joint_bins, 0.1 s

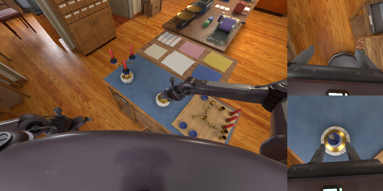R joints 72 42 -108 102 -40 -36 -56, 494 -129 884, 42 10 -90, 22 -97 0, 53. L joints 49 107 -105 137 -25 -40 -48, 233 394 922, 25 18 -95, 57 -82 0, 110. Torso joints 847. Base. Camera 120 7 1540, 48 4 -88, 8 -100 0

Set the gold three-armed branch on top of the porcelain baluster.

128 135 132 139 119 126 143 106 128 128 128 128 128 128 128 255 128 128 128 128
